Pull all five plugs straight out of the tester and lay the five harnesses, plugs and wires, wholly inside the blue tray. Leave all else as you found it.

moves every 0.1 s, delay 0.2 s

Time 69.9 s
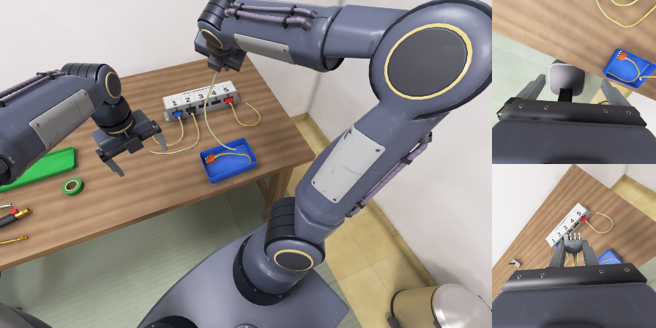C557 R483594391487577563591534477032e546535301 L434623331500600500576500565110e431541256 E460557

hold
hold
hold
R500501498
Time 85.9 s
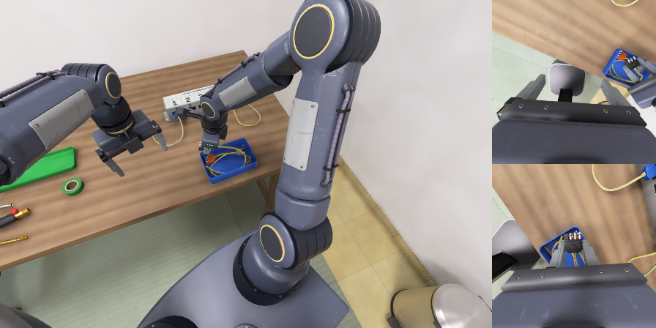C557 R468656364475596511501489599032e530544328 L434623331500600500576500565110e432541256 E460557

R511524499500495499500
R510523500501495500500
R509520500501496500512
R506512499500497500500
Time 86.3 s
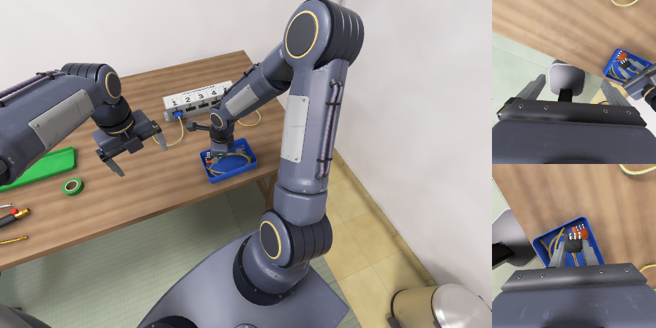C557 R473668363476597506492492599032e529549336 L434623331500600500576500565110e432541256 E460557

hold
hold
hold
hold
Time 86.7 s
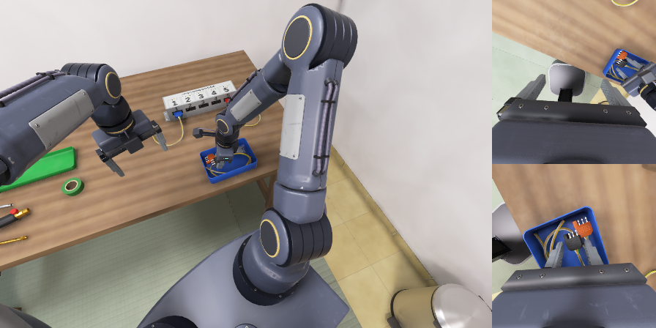C557 R476673363475597505487492599044e529552339 L434623331500600500576500565110e432541256 E460557

hold
hold
R500484499500504500500
R500468499500508500500
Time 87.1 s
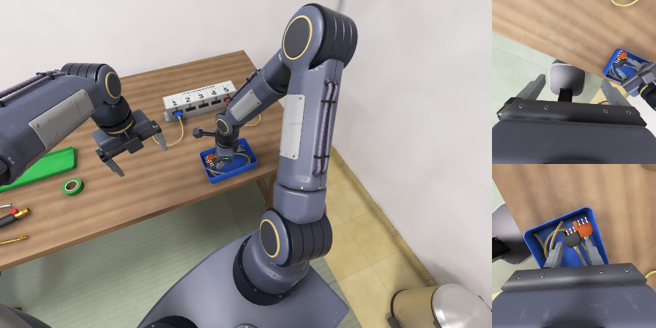C557 R476673363475597505487492599044e529552339 L434623331500600500576500565110e432541256 E460557

R500464500499513500500
R500470504498517501500
R502478513498519501500
R503486522498519501500
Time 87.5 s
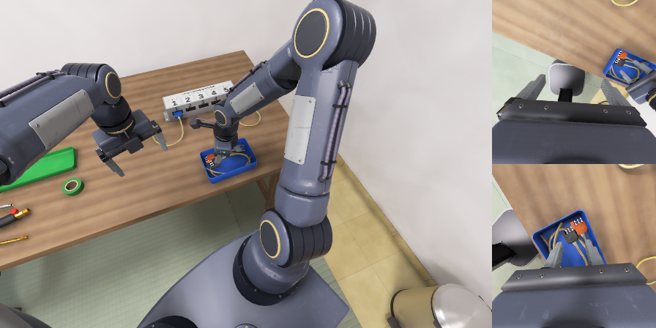C557 R476662364476597507499492600044e532546331 L434623331500600500576500565110e431541256 E460557

R504493530498518500500
R506497536498519500500
R506499538499519500500
R506500540499519500500
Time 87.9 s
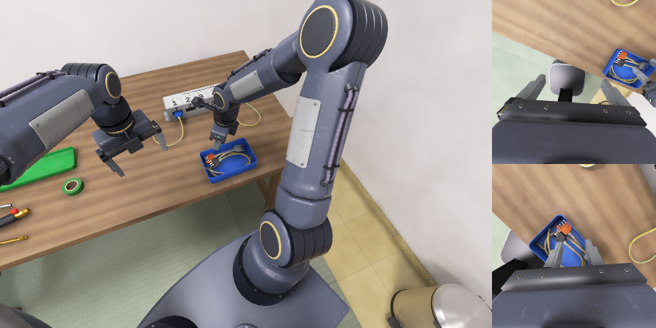C557 R477655373478597511527496596044e532544329 L434623331500600500576500565110e431541256 E460557

R505500540499518501500
R506500541499518501500
R507500541499519500500
R506500540499519500500
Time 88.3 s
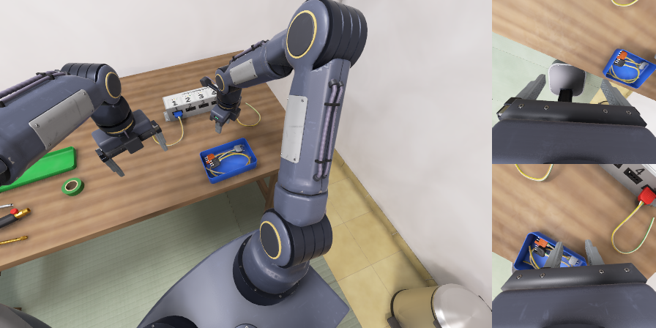C557 R480655391480597514553498585044e529548335 L434623331500600500576500565110e432541256 E460557

R505500540500519500500
R506500541500519499500
R507501541499519499500
R505502541499518500500
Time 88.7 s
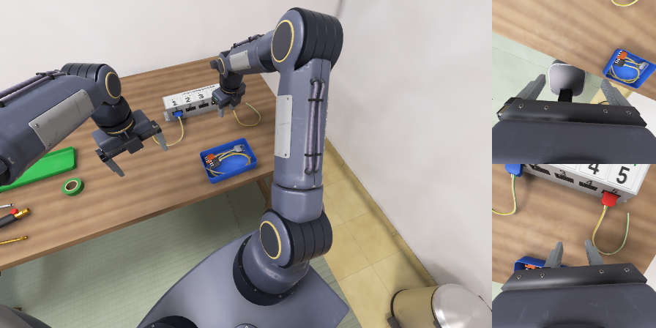C557 R482655409485597517575500566044e524555342 L434623331500600500576500565110e432541256 E460557

R503509540500516500500
R501517537500513500500
R498525527500508500500
R496529518
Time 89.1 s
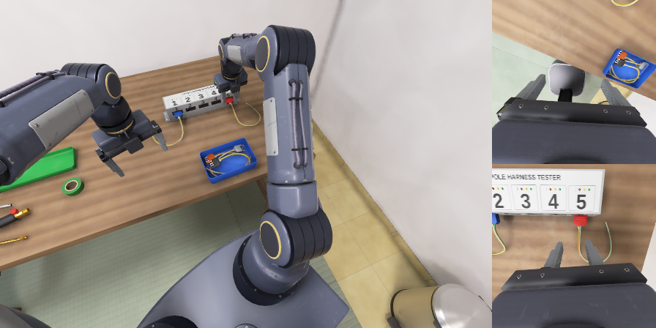C557 R484656427491598519590500544044e517566350 L434623331500600500576500565110e432541256 E460557

R496528510
R497523505
R497513503
R498505502
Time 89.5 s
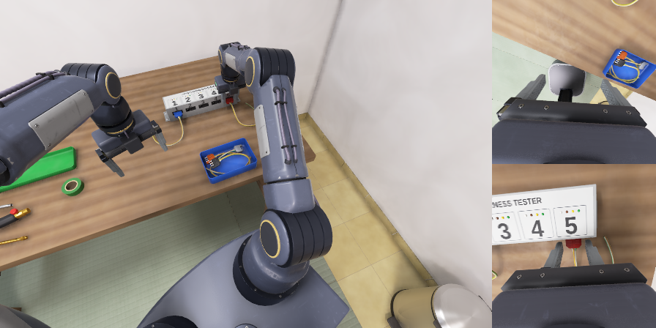C557 R483668436492598519593500537044e513579357 L435623331500600500576500565110e432541256 E460557

R499500501
hold
hold
R499500500500500500472
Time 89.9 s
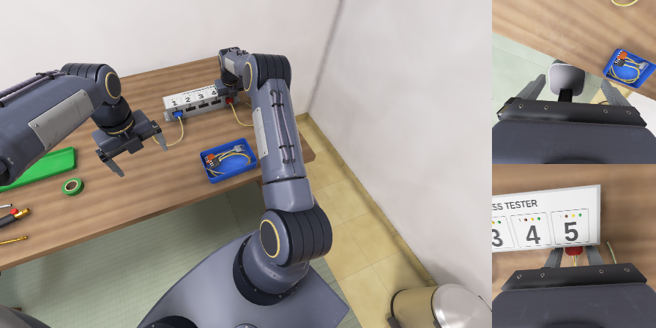C557 R483671438492598519593500537043e512582359 L435623331500600500576500565110e432541256 E460557

hold
hold
hold
R500499500
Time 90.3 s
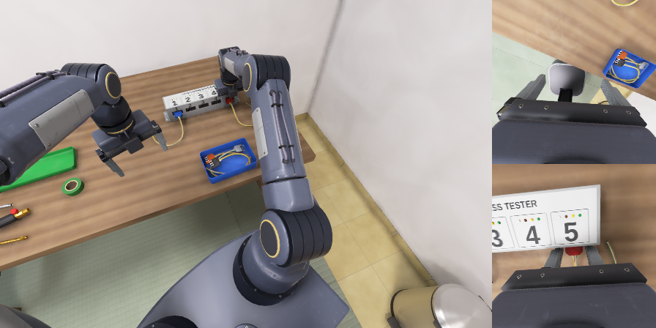C557 R483671438492598519593500537036e512583359 L434623331500600500576500565110e432541256 E460557

hold
R504500490
R510500473
R515501460
R516501458
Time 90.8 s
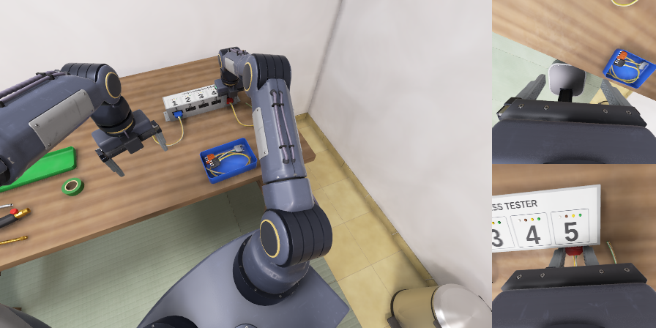C558 R483671437491597521593500537032e514578356 L435624330500600499576500565110e432541255 E460557

R511490473500503500500
R506478481502508501500
R502464486504512502500
R501455490506515503500
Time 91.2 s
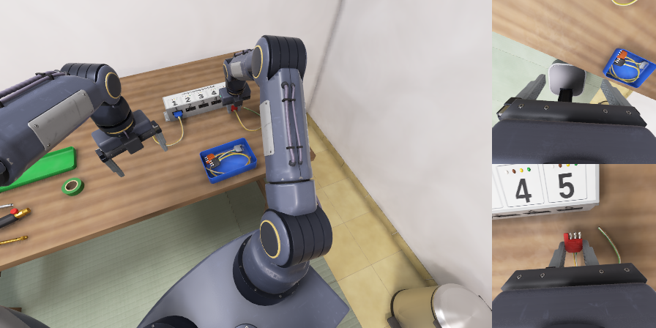C557 R488670424492598520593500536032e517569352 L435623331500600500576500565110e431541256 E460557

R500452493506517504500
R499452494506517505500
R499453494505517505500
R499453494505517505500
